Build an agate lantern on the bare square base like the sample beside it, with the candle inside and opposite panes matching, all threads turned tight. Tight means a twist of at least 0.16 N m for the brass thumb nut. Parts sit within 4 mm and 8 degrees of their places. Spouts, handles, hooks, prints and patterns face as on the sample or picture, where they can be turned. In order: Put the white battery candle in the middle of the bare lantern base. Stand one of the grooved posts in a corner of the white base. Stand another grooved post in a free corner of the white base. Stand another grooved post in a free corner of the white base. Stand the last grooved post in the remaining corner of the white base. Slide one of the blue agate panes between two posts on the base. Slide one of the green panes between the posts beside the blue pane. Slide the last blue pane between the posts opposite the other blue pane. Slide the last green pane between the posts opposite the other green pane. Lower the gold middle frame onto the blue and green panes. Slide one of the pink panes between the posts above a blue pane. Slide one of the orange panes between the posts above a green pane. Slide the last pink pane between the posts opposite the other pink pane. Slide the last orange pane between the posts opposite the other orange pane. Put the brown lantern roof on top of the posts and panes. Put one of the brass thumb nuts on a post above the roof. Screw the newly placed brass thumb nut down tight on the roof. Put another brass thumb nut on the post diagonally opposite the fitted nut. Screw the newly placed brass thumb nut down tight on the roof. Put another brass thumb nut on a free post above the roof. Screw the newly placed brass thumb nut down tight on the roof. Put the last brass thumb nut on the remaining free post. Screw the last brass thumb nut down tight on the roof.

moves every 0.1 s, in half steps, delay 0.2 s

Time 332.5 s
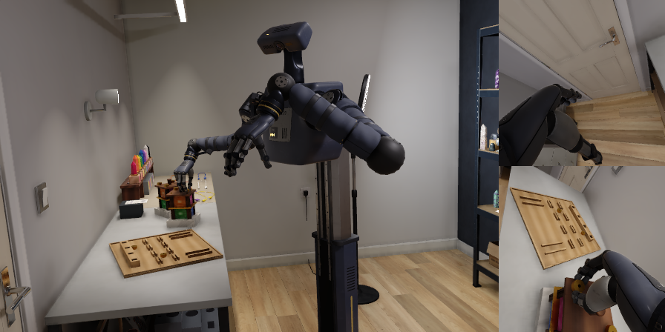C509 R417609794499600498450498414018t515530624i524563625m506563625r490542556l478542551e493553780 L497546539500600500584500555096t515512623i521394624m504394625r487393622l472396602e582542535

R500504500
hold
hold
hold
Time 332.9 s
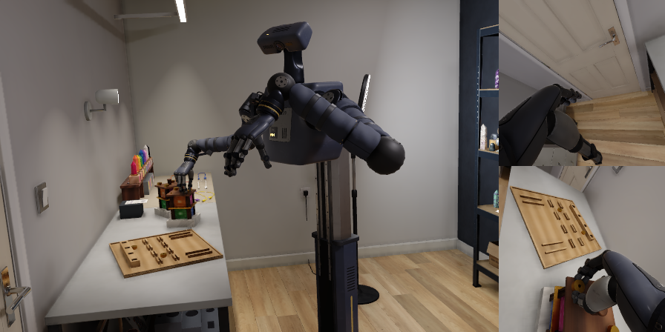C509 R417610794499600498450498414018t515531624i524563625m506563625r490542556l478542551e493553780 L497545539500600500584500555096t515512623i521394624m504394625r487393622l472396602e582542535

R502502500500528500500
R502502500500560500500
R504502501500586500500e592524491
R506502501500602500500e594542474
